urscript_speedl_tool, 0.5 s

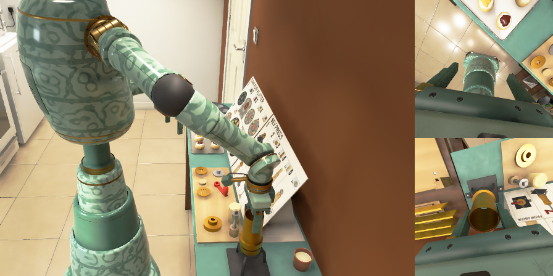R 161 701 739, 0 100 0, -11 0 99, 56. L -116 738 1355, 0 100 0, 52 0 -86, 110. Base. Camera 881, 2 51 86, 100 -4 0

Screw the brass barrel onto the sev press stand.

speedl(in_tool([0.001, 0.000, 0.036, 0.00, 0.00, 0.00]), a=5) # right
rq_move(148) # right
speedl(in_tool([0.000, 0.000, 0.000, 0.00, 0.00, 0.00]), a=5) # left
rq_move(0) # left
set_base([0.000, 0.000, 0.000])
